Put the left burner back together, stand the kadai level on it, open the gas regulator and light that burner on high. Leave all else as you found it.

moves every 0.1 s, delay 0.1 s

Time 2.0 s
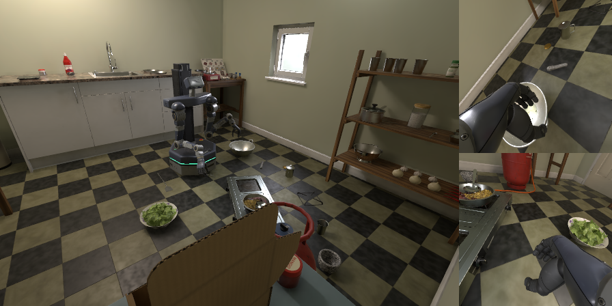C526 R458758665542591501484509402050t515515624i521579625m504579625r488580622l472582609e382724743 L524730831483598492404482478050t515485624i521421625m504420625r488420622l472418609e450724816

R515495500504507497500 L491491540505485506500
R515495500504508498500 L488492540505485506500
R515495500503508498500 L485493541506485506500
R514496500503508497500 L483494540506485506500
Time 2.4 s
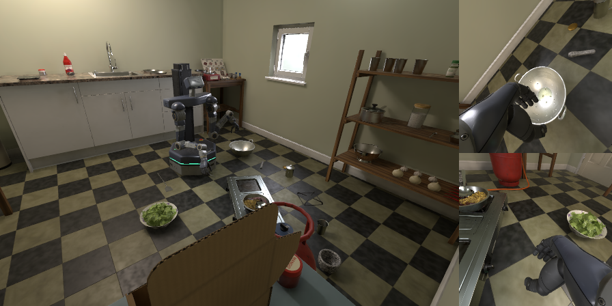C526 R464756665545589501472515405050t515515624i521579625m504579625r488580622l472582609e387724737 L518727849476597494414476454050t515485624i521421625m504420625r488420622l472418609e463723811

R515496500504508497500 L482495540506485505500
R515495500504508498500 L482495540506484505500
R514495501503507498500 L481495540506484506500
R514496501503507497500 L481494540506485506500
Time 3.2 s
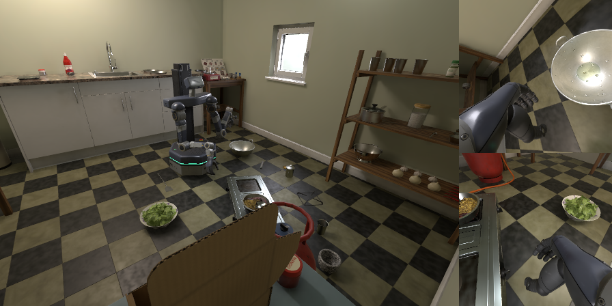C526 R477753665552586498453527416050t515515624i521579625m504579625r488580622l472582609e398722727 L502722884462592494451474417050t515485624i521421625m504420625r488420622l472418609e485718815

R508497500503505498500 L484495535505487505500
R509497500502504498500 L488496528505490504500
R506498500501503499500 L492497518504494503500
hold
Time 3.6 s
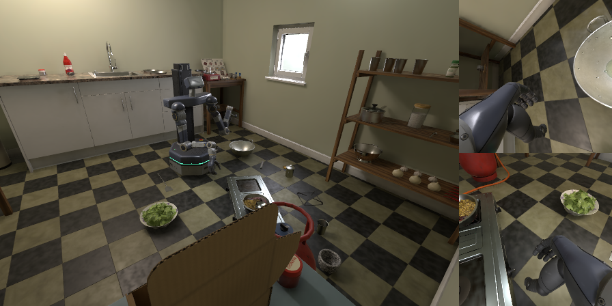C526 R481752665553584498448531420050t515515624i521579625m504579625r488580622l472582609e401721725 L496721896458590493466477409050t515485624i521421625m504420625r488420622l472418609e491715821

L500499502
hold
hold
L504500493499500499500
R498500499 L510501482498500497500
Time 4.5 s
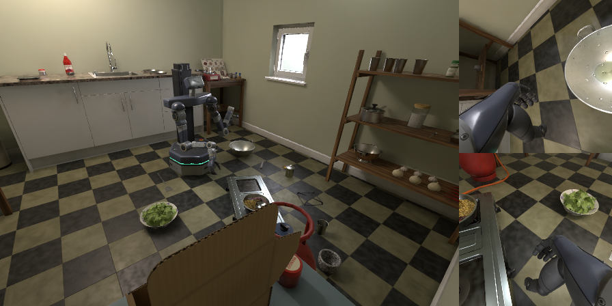C526 R480752664553585498449530420050t515515624i521579625m504579625r488580622l472582609e401721726 L505722882463592490463476410050t515485624i521421625m504420625r488420622l472418609e486718813

R497500499500499500500 L528504455495501494500
R497501499 L527503455495501494500
R497501499500499500500 L527504456495501494500
R497500499 L527504455495502494500
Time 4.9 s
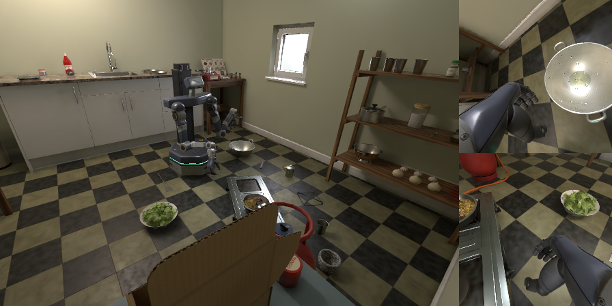C526 R479752664553585499450530419050t515515624i521579625m504579625r488580622l472582609e400722726 L517724862470594485459473413050t515485624i521421625m504420625r488420622l472418609e480719807

R497500499500499500500 L525504454495502494500
R497500499 L523505454494501494500
R497500498 L520506453494501494500
R497500498500499499500 L518507452495502494500
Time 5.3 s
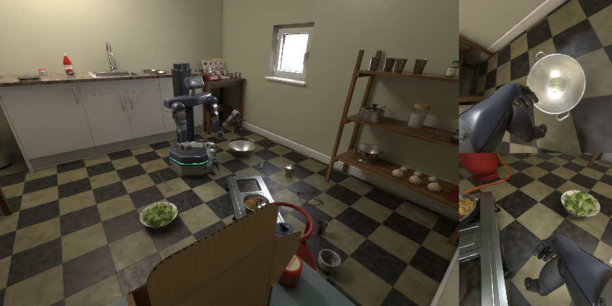C526 R478752664553585499451530418050t515515624i521579625m504579625r488580622l472582609e399722726 L528726841479595478455471416050t515485624i521421625m504420625r488420622l472418609e475720803

R497500499 L515508451495502494500
R497500499500499500500 L513509450495502494500
R497501499 L510509450495501493500
R497501499500499500500 L506510449495501493500
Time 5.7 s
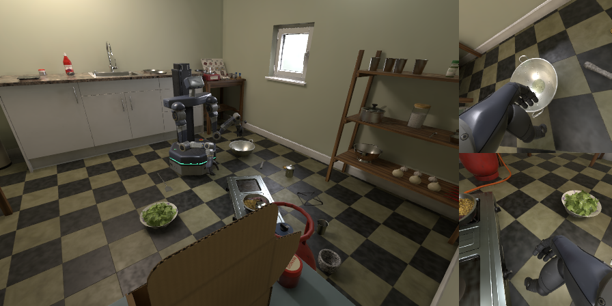C526 R476753663554584500452531418050t515515624i521579625m504579625r488580622l472582609e398722727 L535730819486595473449469419050t515485624i521421625m504420625r488420622l472418609e467722803

R497500499 L503511449495502494500
R497500499500499500500 L501512449494502494500
R497500499 L498513450494501494500
R497500499 L494513450495501494500
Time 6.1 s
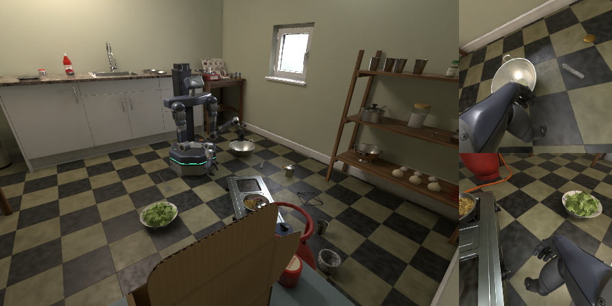C526 R475753663553585501453531417050t515515624i521579625m504579625r488580622l472582609e397722727 L536736795495594466445468423050t515485624i521421625m504420625r488420622l472418609e460723807

R497500499500499500500 L492514450495502494500
R497500499 L490514450495502495500
R497500499500499500500 L488514451495501495500
R497500500 L488514451495501494500
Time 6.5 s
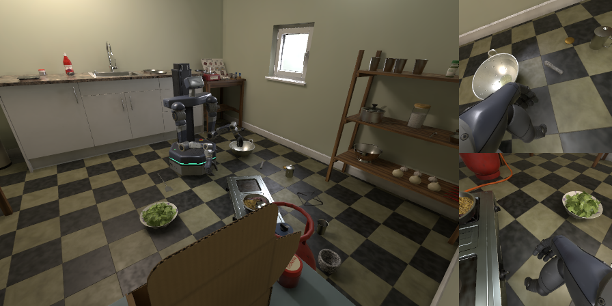C526 R474754662553585502454531417050t515515624i521579625m504579625r488580622l472582609e397722728 L533742773501591459440468427050t515485624i521421625m504420625r488420622l472418609e457724811

R497500500 L488515451496502494500
R497500499500499500500 L488515451496502495500
R497501499 L488514452495501495500
R497501499500499500500 L488514452495501495500
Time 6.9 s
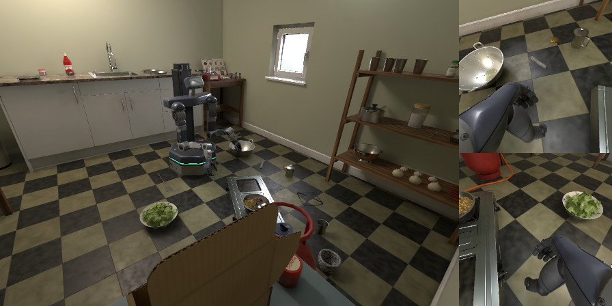C526 R473754662553585503455531416050t515515624i521579625m504579625r488580622l472582609e396723728 L528749750508588454436469430050t515485624i521421625m504420625r488420622l472418609e457724809

R497500499 L490512458496501495500
R497500499500499500500 L492509466497501496500
L494506479498501498500
L497502492498501499500
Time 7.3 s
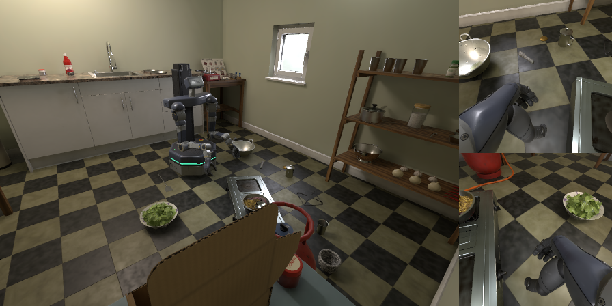C526 R471754661553585504456531415050t515515624i521579625m504579625r488580622l472582609e395723729 L524754733513585449433470432050t515485624i521421625m504420625r488420622l472418609e458723804

R500499500
hold
hold
hold
hold
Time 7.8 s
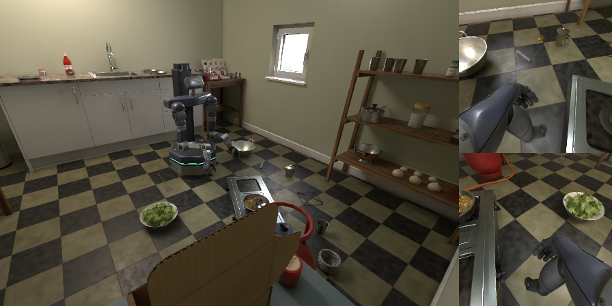C526 R471754661553585504457531415050t515515624i521579625m504579625r488580622l472582609e395723729 L523754732513584448432469433050t515485624i521421625m504420625r488420622l472418609e458723805

L501499501
hold
hold
hold
B496501500
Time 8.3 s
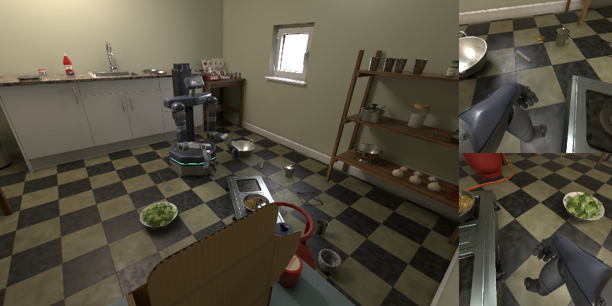C526 R472754661553585504457531415050t515515624i521579625m504579625r488580622l472582609e395723729 L523754732513584448432469433050t515485624i521421625m504420625r488420622l472418609e458723805

B485503500
B470506499
L499498501 B457509498
B449511498
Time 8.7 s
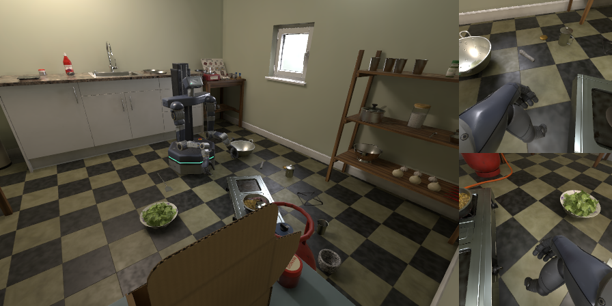C526 R464754671553585503456531415050t515515624i521579625m504579625r488580622l472582609e388723739 L516754742513584448432469433050t515485624i521421625m504420625r488420622l472418609e450723814

B445512499
B446512499
B451510498
B461508498
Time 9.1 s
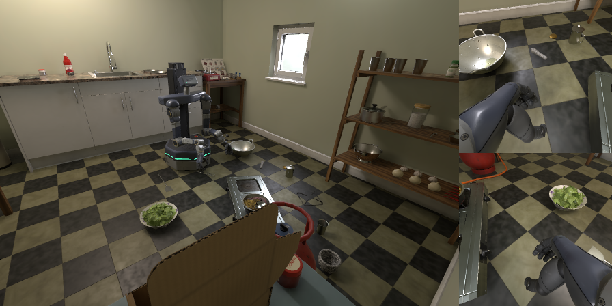C526 R449754690553585503456531416050t515515624i521579625m504579625r488580622l472582609e374723758 L502754761513584448432469434050t515485624i521421625m504420625r488420622l472418609e437723834

B473506499
B488503500
B497506504
B498518511
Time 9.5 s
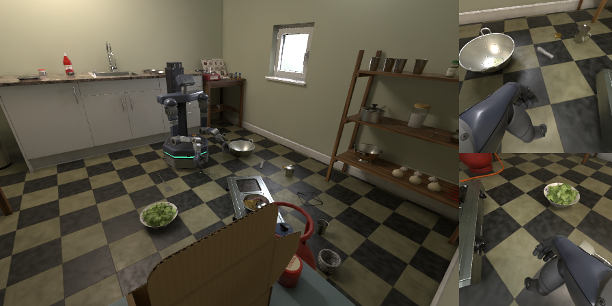C526 R446755697553585503456531416050t515515624i521579625m504579625r488580622l472582609e370723765 L498754768513584448432469433050t515485624i521421625m504420625r488420622l472418609e433723841

L500500501500500500500 B495533519
B493545527
L500499501 B491552532
B490555533
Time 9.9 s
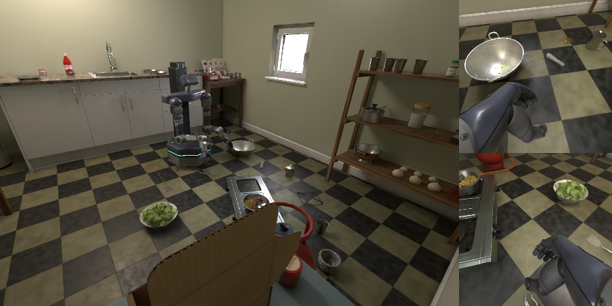C526 R466754718553585507463531412050t515515624i521579625m504579625r488580622l472582609e385723780 L512754793517585449437469428050t515485624i521421625m504420625r488420622l472418609e441723860

B490554532
B492548529
B494539524
R499500500500500499500 B496526516
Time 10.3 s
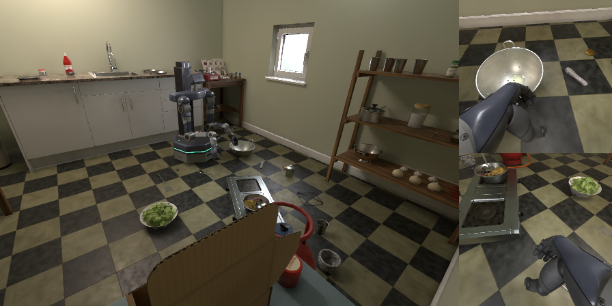C526 R487754744552585512471530409050t515515624i521579625m504579625r488580622l472582609e400723799 L526754823521584451444469423050t515485624i521421625m504420625r488420622l472418609e450723884

B498511507
R499500499 B500502507
B502500516
B504502528
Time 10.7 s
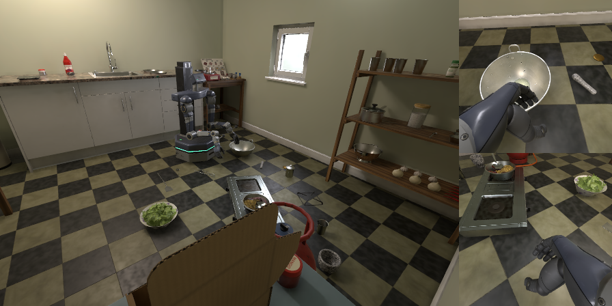C526 R492754750552584514474531408050t515515624i521579625m504579625r488580622l472582609e404723801 L529754830523584452447469421050t515485624i521421625m504420625r488420622l472418609e450723888

B506503540
B507504551
B508505560
B509506567
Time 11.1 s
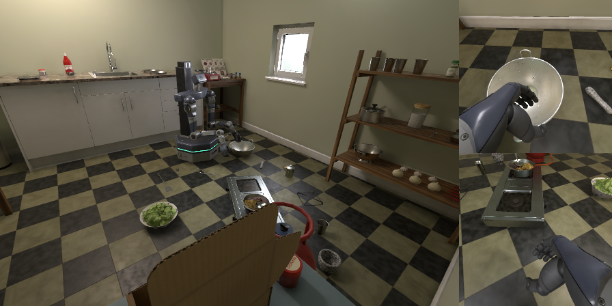C526 R512754764549584521488531406050t515515624i521579625m504579625r488580622l472582609e417723802 L536754849530584456459469414050t515485624i521421625m504420625r488420622l472418609e450723895

B510507571
B510507574
B510506575
B509506573
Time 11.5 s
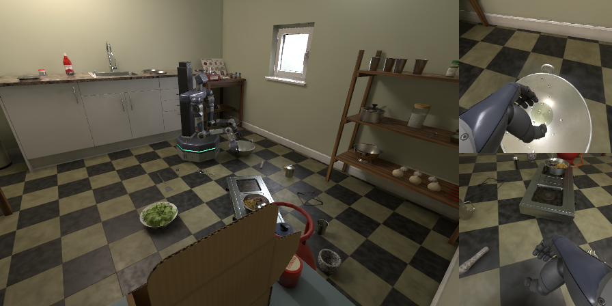C526 R537754792543584532510531405050t515515624i521579625m504579625r488580622l472582609e436723807 L542754880539584463480469407050t515485624i521421625m504420625r488420622l472418609e447723905

B509506569
B508506563
B507505555
B506504545
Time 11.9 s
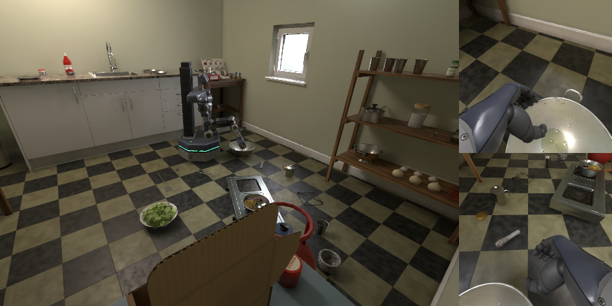C526 R553754820536584540528531409050t515515624i521579625m504579625r488580622l472582609e451723815 L540754907545584472498469405050t515485624i521421625m504420625r488420622l472418609e443723913

B505503535
B503502523
B501500510
hold
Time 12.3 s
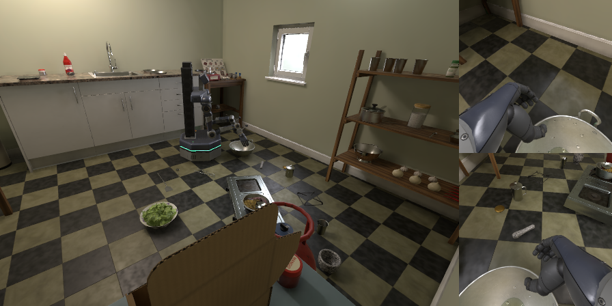C526 R557754831533584542535531411050t515515624i521579625m504579625r488580622l472582609e456723819 L538754917548584475505469405050t515485624i521421625m504420625r488420622l472418609e441723916

hold
hold
R502511499500498500500 L497511498500498500500
R505523499500496500500 L495523495500496500500
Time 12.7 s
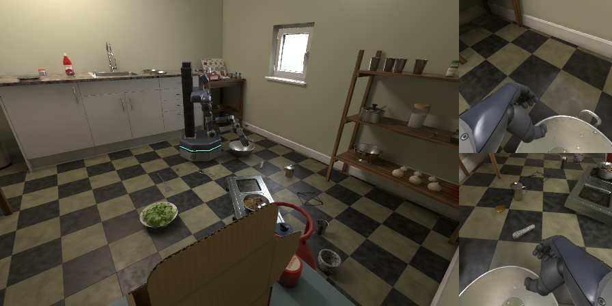C526 R558756831532584543536531412050t515515624i521579625m504579625r488580622l472582609e456723819 L538756917548584476506469405050t515485624i521421625m504420625r488420622l472418609e440723916

R506532499500496500500 L494532492500496500500
R506535500500496500500 L494535491500496500500
R504534503500497500500 L496534491500496500500
R501530505500498499500 L498530491
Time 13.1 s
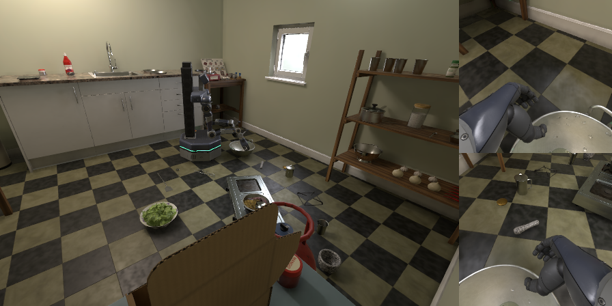C526 R560771831529585545541531414050t515515624i521579625m504579625r488580622l472582609e456723818 L536771913549585479512469406050t515485624i521421625m504420625r488420622l472418609e439723917

R499524505 L500525493
R498519505 L501520495
R498514505 L501515496
R498512504 L501512496
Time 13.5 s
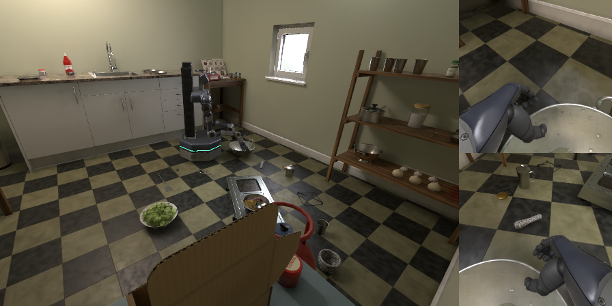C526 R560781833530584545542531415050t515515624i521579625m504579625r488580622l472582609e456723819 L536781910549585479513469406050t515485624i521421625m504420625r488420622l472418609e440723916

R498511503 L501511496
R499510503 L501510497
R500506502 L500506499
L500501500
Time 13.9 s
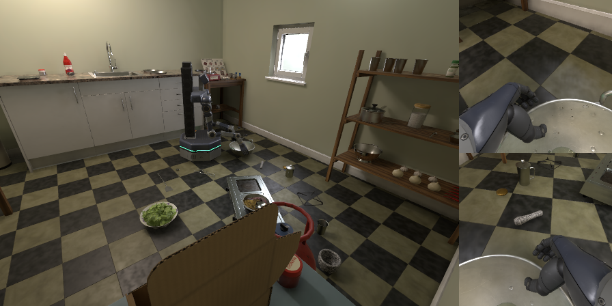C526 R559785835530584545542531415050t515515624i521579625m504579625r488580622l472582609e456723819 L537785909549585479513469406050t515485624i521421625m504420625r488420622l472418609e441723915

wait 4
Rt500505500i500495500m500495500r500495500l500496500 Lt500495500i500505500m500505500r500505500l500504500
hold
Rm500495500r500495500 Lm500505500r500505500
Rt500504500i500496500m500495500r500495500l500496500 Lt500496500i500504500m500505500r500505500l500504500
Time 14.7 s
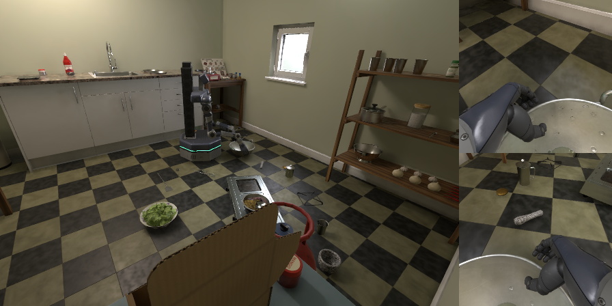C526 R559785835530584545542531414042t515519624i521575625m504575625r488576622l472579609e456723819 L537785909549585479513469406042t515481624i521425625m504425625r488424622l472421609e441723915

Ri500496500m500495500r500495500 Li500504500m500505500r500505500l500504500
Rt500503500i500496500m500495500r500495500l500496500 Lt500497500i500504500m500505500r500505500
Rt500503500i500496500m500495500r500495500l500496500 Lt500497500i500504500m500505500r500505500l500504500
Rt500503500i500496500m500495500r500495500l500496500 Lt500497500i500504500m500505500r500505500l500504500
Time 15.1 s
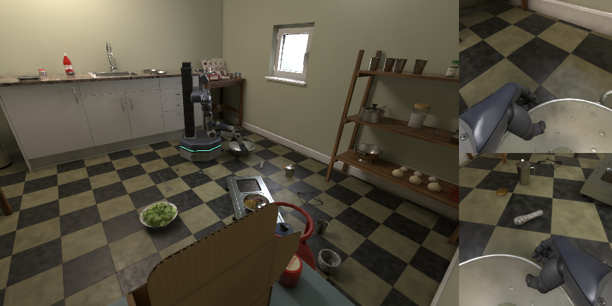C526 R559785835530584545542531414033t515522624i521571625m504569625r488570622l472575609e456723819 L537785909549585479513469406033t515478624i521429625m504430625r488430622l472425609e441723915

Rt500503500i500496500m500495500r500495500l500495500 Lt500497500i500504500m500505500r500505500l500505500
Rt500503500i500496500m500495500r500495500l500495500 Lt500497500i500504500m500505500r500505500l500505500
Rt500504500i500496500m500495500r500495500l500495500 Lt500496500i500504500m500505500r500505500l500505500
Ri500496500m500495500r500495500l500494500 Li500504500m500505500r500505500l500505500
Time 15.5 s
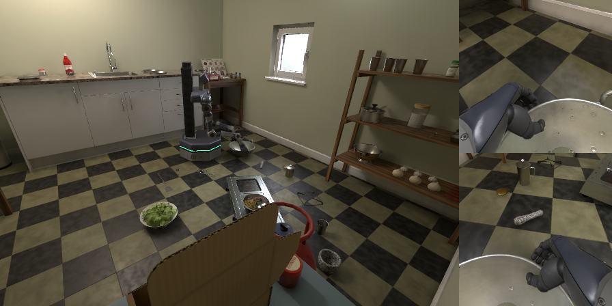C526 R559785835530584545542531414024t515525624i521566625m504563625r488564622l472569610e456723819 L537785909549585479513469406025t516475624i521434625m504436625r488436622l472431610e441723915

Rt500504500i500496500m500495500r500495500l500494500 Lt499496500i500504500m500505500r500505500l500506500
Rt500504500i500496500m500495500r500495500l500494500 Lt499496500i500504500m500505500r500505500l500506500
Rt500504500i500496500m500495500r500495500l500494500 Lt500496500i500504500m500505500r500505500l500506500
Rt500504500i500496500m500495500r500494500l500494500 Lt500496500i500504500m500505500r500505500l500506500
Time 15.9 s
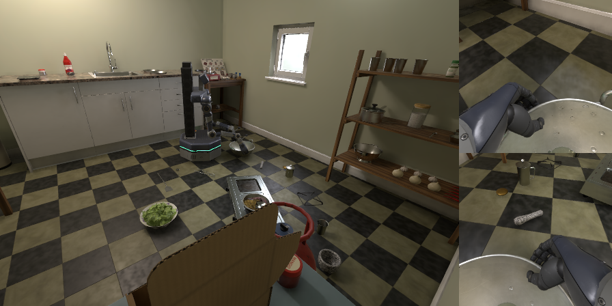C526 R559785835530584545542531414014t515530624i521561625m504557625r488558622l472561610e456723819 L537785909549585479513469406015t515470624i521439625m504443625r488442622l472438610e441723915

Rt500504500i500496500m500495500r500494500l501494500 Lt500496500i500504500m500505500r500505500l500506500
Rt500499500i500496500m500495500l501494500 Lt500496500i500504500m500505500r500505500l501506500
Rt500499500i500495500m500497500 Lt500496500i500505500
Ri500495500 Lt500496500i500505500m500501500
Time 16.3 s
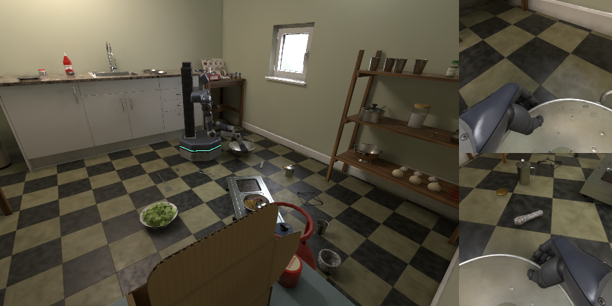C526 R559785835530584545542531415008t515531624i521556625m504551626r488552622l473554610e456723819 L537785909549585479513469406005t515465624i521444625m504448626r488448622l472446610e441723915

Ri500495500r500499500 Lt500495500i500505500
Rt500507499i500498499m500498499 Lt500495500i500503500
Rt502523492i499491495m500494497 Lt501492497i500505498m500504498r500504500l500504500
Rt500504500i500499500m500499500r500499500l500499500 Lt503473487i499515492m501509495
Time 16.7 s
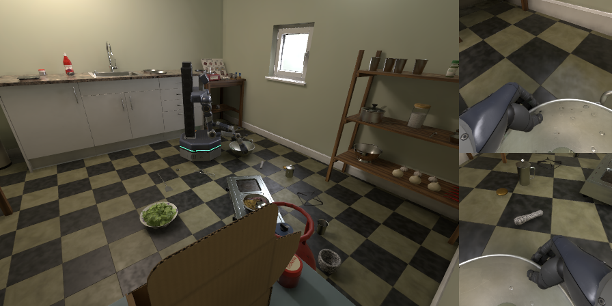C526 R559785835530584545542531415003t515532624i521551625m504550625r488551622l473553610e456723819 L537785909549585479513469406000t515462625i521446626m504448626r488449622l473447610e441723915

Rt502520493i499491497m500496498r500496500l500496500 Lt506458474i498524487m501514492
Rt505535482i499481491m501492495 Lt507455469i497526485m501514492
Rt507546471i498474485m501488493 Lt507456470
Li497527485m501515492r502508496
